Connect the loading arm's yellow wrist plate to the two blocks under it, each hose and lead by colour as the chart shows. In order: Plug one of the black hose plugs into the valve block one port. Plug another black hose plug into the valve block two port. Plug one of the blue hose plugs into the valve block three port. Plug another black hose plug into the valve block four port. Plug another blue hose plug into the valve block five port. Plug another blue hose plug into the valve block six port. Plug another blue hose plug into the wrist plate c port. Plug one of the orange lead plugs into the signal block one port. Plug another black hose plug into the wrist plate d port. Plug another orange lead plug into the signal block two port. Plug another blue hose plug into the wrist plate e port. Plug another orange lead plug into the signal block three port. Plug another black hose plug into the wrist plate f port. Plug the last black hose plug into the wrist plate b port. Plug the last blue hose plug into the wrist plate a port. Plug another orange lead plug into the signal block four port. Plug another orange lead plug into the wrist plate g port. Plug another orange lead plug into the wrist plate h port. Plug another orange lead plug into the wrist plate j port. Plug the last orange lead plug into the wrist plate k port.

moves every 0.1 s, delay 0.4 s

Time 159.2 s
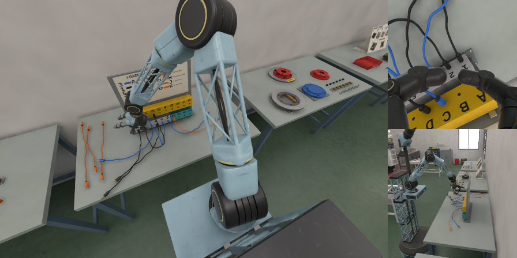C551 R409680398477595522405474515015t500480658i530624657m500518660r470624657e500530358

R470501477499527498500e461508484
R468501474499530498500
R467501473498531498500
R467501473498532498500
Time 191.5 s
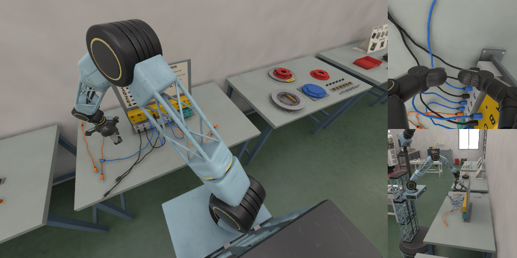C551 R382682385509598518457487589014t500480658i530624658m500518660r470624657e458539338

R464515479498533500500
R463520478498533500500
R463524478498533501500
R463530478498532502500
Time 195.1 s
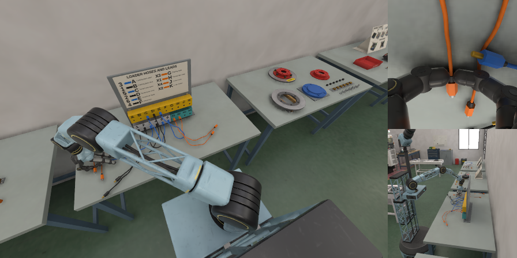C551 R337728357512599488591494540004t500484657i530619662m500511659r470621660e418595330

R501478500500499500500t500503499i500498501m500496498r500496503
R500462500500494499500i500498501r500498501
R501449500500488498500i500498501r500501500
R500438500500484498500r500502499
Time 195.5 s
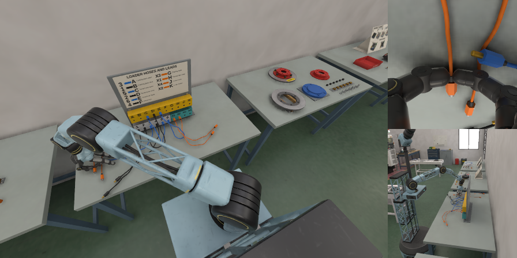C551 R337727357512599488591494540002t500485657i530615665m500510659r470614665e418594330

R501434500500482497500i500501499r500502499
R501433500500481497500i500502498r500502498
R501433499500482497500i500503498e511473496
R501432499500482497500r500502498
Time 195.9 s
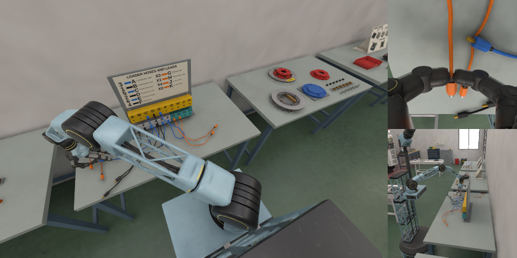C551 R337713357513598489587493548002t500485658i530613666m500511660r470612667e420586328

R501432501499482497500t500503499i500502499m500495498
R501434500499482497500
R501433500499482498500t500504498i500499501m500494497
R502433500499481498500t500505498m500493496r500499501
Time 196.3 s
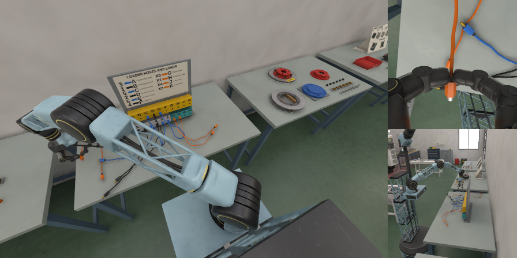C551 R337682357519598494570491571001t500485657i530615664m500510659r470615665e426570325

R501433500499481498500i500498501m500492496
R501433500499482497500t500506497i500498501m500491495r500498502
R502433499499482498500i500498501m500490495
R507434500499482498500
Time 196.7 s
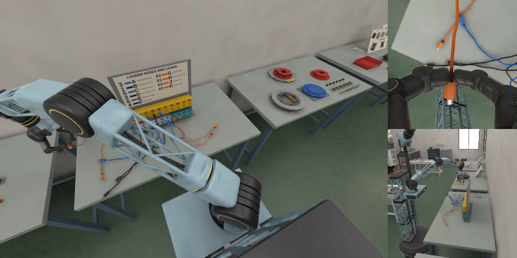C551 R338658358522598498551490585001t500486658i530616664m500510660r470616664e429564323

R515436501499482499500t500507496i500499501m500488493r500498501
R525449501499483499500e526468502
R535462500499485499500t500508495i500498502m500487492r500498501
R541472501499486499500
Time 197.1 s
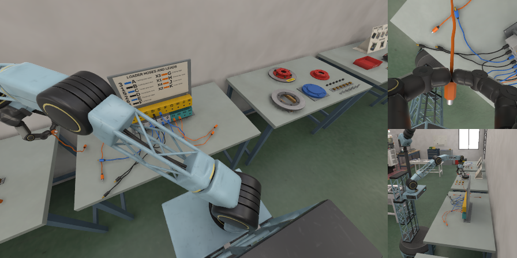C551 R338630358524597503526491596000t500486658i530614665m500510660r470615665e432558321

R544481500498487500500t500509495i500497502m500486491r500498501
R546490500498487500500
R549494500499487500500t500510494m500484490r500498502
R552495500499487501500i500498501r500498502
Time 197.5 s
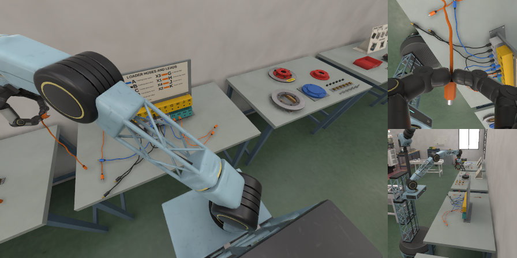C551 R348608358523597508502492600000t500486658i530613666m500509660r470612667e442545320

R554496500499486501500
R557496501499485501500t500511493i500498501m500482488r500498501
R559496501498484501500
R562495502498483502500t500512493i500498501m500481488r500498501
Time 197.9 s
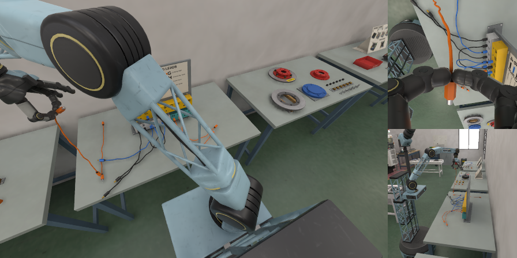C551 R367603358521597510482494598000t500486658i530610668m500509660r470610668e462527317

R563495503499483502500
R564496505499483502500t500513492i500498501m500480486r500497501
R563497509499483503500
R558498513499484503500t500513491i500498501m500478485r500498501
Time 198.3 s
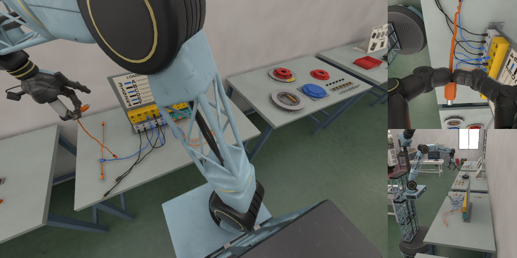C551 R393601358516598513458495590000t500486658i530607670m500509660r470608669e492510309

R551498514499486502500
R534499510499491501500t500514491i500498502m500477484r500498501
R515499505
R502499502500499499500t500515490i500497502m500476482r500498502
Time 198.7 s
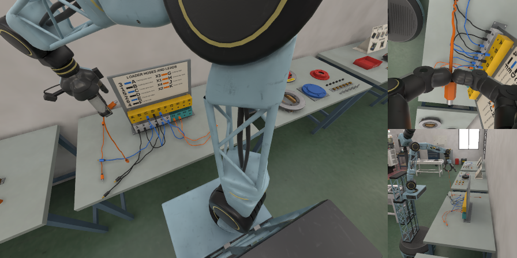C551 R420600361508599514436494577000t500487658i530606670m500509660r470605671e515503296

R499500501r500498502
Rt500512492i500496502m500479486r500494503
R501499500500501500500t500510494i500494503m500484490r500494503
R502499501500500500500r500495502
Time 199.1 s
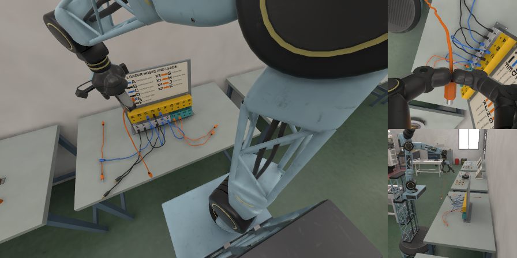C551 R432600364504599514428493569000t500487658i530604672m500509660r470603672e521502291

R515499507500496501500r500496502
R533499513500490502500i500497501
R551499520499485503500t500511493m500483489
R560499525499483504500t500513492m500479486
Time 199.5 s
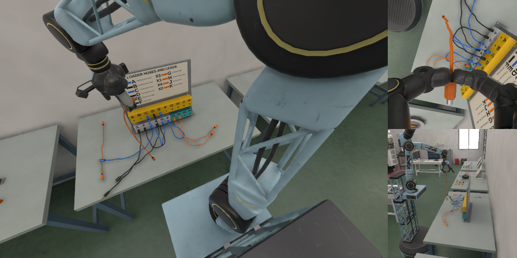C551 R432600364505599514428494569000t500487658i530600674m500509660r470598675e521502291

R561500528499482504500t500516490m500475483
R561499528500482504500t500518488m500473480
R561499528500482503500t500520487m500470477
R560500527499482503500t500521485m500468475
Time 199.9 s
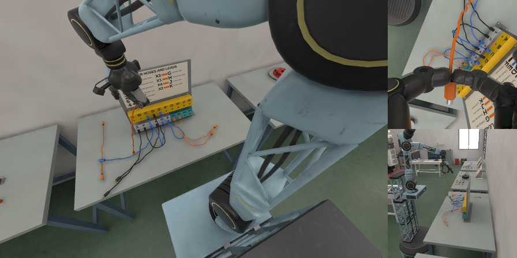C551 R443600369500599514420492559000t500487658i530595676m500509660r470595676e527502286

R560500528499482502500
R562500528499482502500
R564500529499482503500
R563500529499481503500
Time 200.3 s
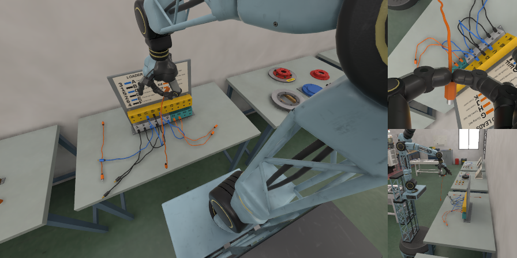C551 R469600380490599511408487536000t500487658i530595676m500509661r470594677e535502278

R562501532499481502500
R559501534499481501500
R556502537499481501500
R551503540499482502500
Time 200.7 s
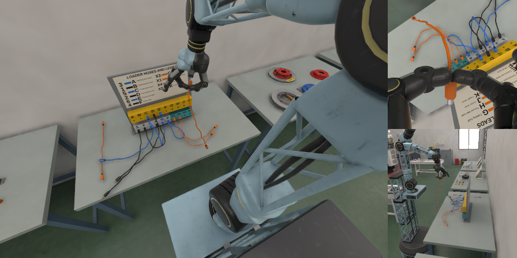C551 R498600393481598505402481508000t500487658i530595676m500509661r470594677e535502282

R547504542498483501500
R541504543498484501500
R536504543499485501500
R535504543499485501500
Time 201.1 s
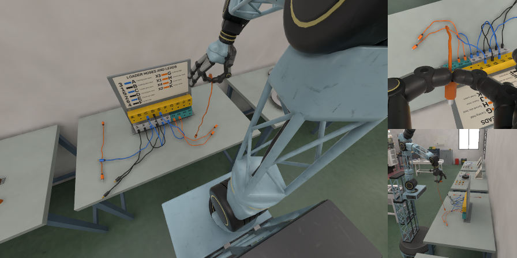C551 R522600407477597497405477481000t500487658i530595676m500509661r470594677e529503301

R535504544499484501500
R534504546498484501500
R533505546498485501500
R532504544498485501500e512535559
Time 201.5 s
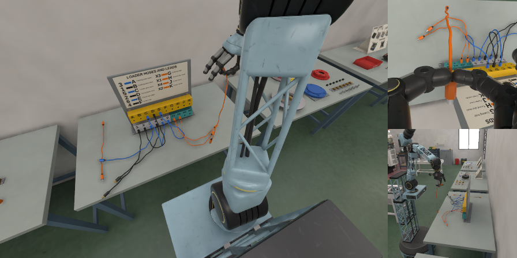C551 R537601422476596490411473462000t500487658i530595676m500509661r470594677e525507321

R532504543499485502500e516538556
R530504542499486502500
R529504540499487501500
R527504537499488501500e534541542
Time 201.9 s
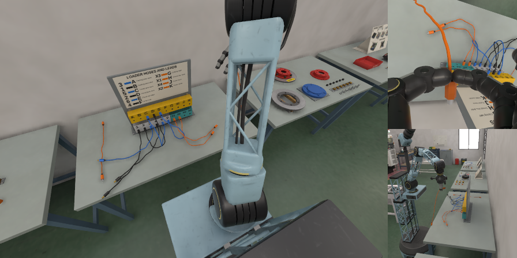C551 R554603443477595480425469442000t500487658i530595676m500509661r470594677e528523354

R522505532499491501500e536537533
R519505527e534534526
R516505524500498500500e530534523
R516505523500499501500e529540525
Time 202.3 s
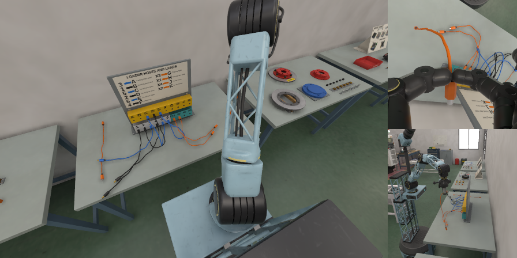C551 R567604460479594473439466429000t500487658i530595676m500509661r470594677e539540374

R512512522500499501500e522540524
R499532518500500501500
R483547510499501501500
R473545498499502501500
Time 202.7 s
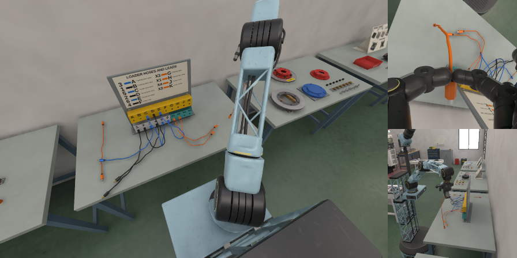C551 R575606472480593470445464425000t500487658i530595676m500509661r470594677e553556385

R470537489500503501500
R470532483501504500500
R465538481501506500500
R460545479500507501500e477474484
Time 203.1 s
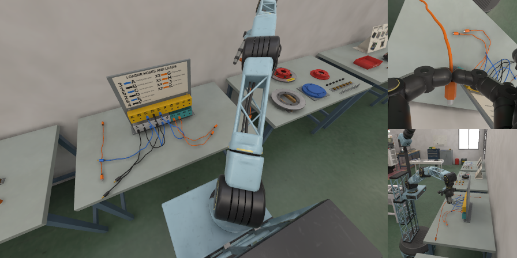C551 R575618478479593469445462425000t500487658i530595676m500509661r470594677e554563389

R457548477500508502500e477479486
R457548476500509502500e479483488
R457549476500509501500
R457550477500508501500
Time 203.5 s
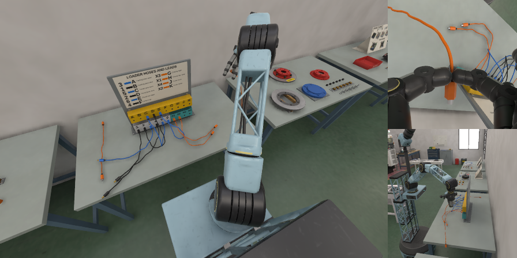C551 R562634472476592470441462429000t500487658i530595676m500509661r470594677e546552383

R456551476500508502500
R457550476500508502500
R456549476500508502500e485501501
R456550476500509502500e484504503
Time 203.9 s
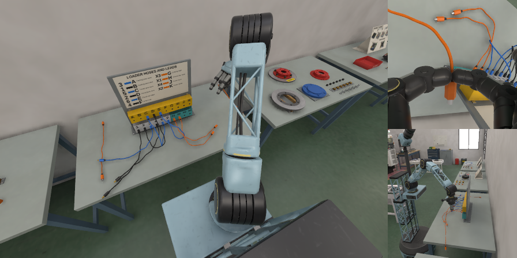C551 R544655462470592473434460437000t500487658i530595676m500509661r470594677e537545379

R456551476500509502500e486506505
R457550477500509502500e488509507
R455550479501508502500e488512510
R452549482501508502500e487516512
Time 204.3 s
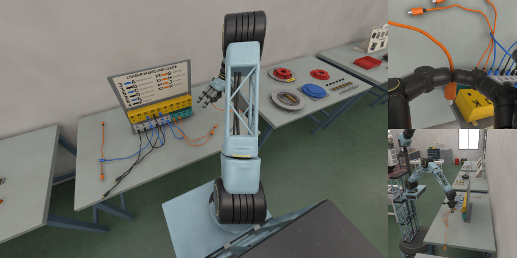C551 R525677452465591476428458445000t500487658i530595676m500509661r470594677e531544378

R451546491501507502500e485521515
R454541502501506502500
R463530513
R476519519
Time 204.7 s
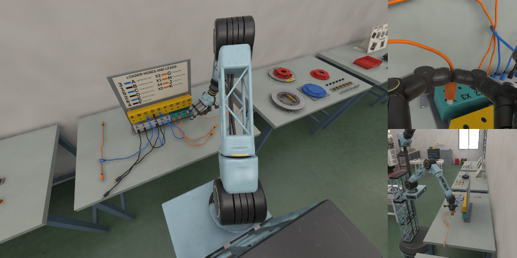C551 R506698443460590481423456455000t500487658i530595676m500509661r470594677e525548382

R488508515501501500500
R496503506
Rt500520486i500499500m500469476
Rt500517489i500496502m500474481r500496501
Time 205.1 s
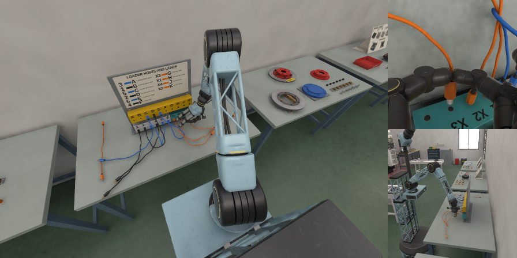C551 R487715442457589484420454461000t500487658i530595676m500509661r470594677e519558388

Rt500514491i500493503m500478485r500494502
Rt500511493i500495502m500483489
R501499500i500499500r500501500
Ri500503499r500503499
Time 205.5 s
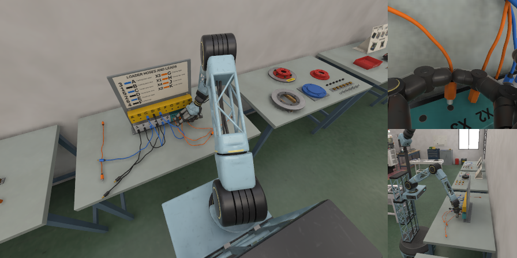C551 R484718446457589485420455461000t500487659i530594676m500509661r470594677e517561391

hold
Ri500504499r500503499
hold
hold
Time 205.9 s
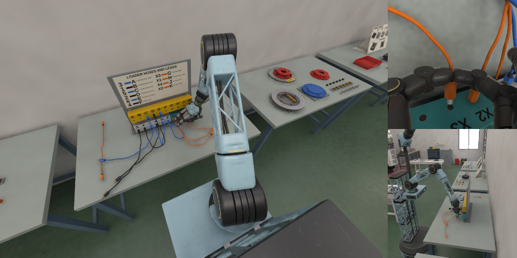C551 R484718446457589485420455461000t500487659i530589679m500509661r470590678e517561390

R498502501497500507500
R496503503495500512500
R497503506496500512500t500512493i500500499m500481488
R496501505498500508500m500482488
R495500504499500504500t500511493m500483489
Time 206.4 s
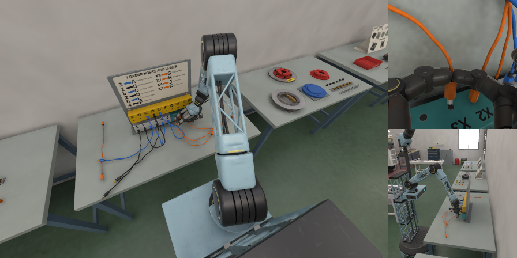C551 R484718446456589485420454461000t500487659i530594677m500509661r470594677e517561390

R497501505i500501500
R498501506e495504502
R498499506501501500500
R499494504506502497500
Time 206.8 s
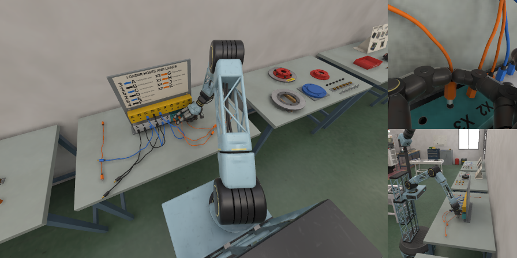C551 R482718448445581480427441464000t500487659i530593676m500509661r470594677e526568395

R502490502512503493500t500512493m500481488
R502487501515504491500t500514491m500478485
R501487502516504491500t500517489m500475482
R501491502516503492500t500519486m500472479
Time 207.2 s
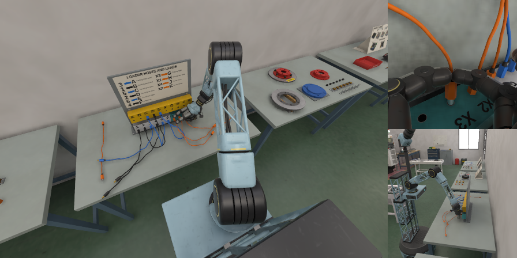C551 R481719450444581481427442464000t500487659i530595676m500509661r470594677e525569396

R500494501514502492500t500521484m500470476e504480486
R498497502505499492500t500523482m500467473e488491493
R498499504496497493500
R497499507494497495500
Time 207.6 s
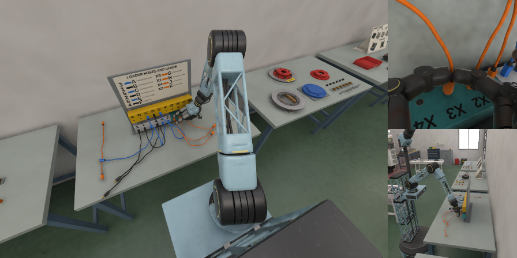C551 R482715450454589501420459458000t500486660i530594677m500509661r470594677e523558389

R496499509
R496498511
R494497512
R494497511
